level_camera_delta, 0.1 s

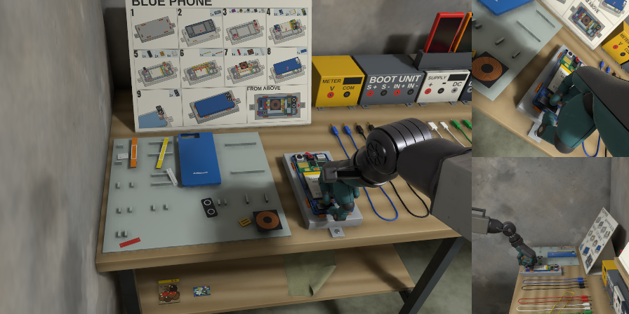R 206 558 513, -1 99 -16, -19 15 97, 0, tips 18 34 104, 19 61 104, 7 36 86, -9 31 78, -18 32 70. Base. Camera 588, 4 65 76, 100 -6 0

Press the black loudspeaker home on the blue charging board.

R500507500499500500500t500500500i500501501m500500500r500500499l500500500 B500500500
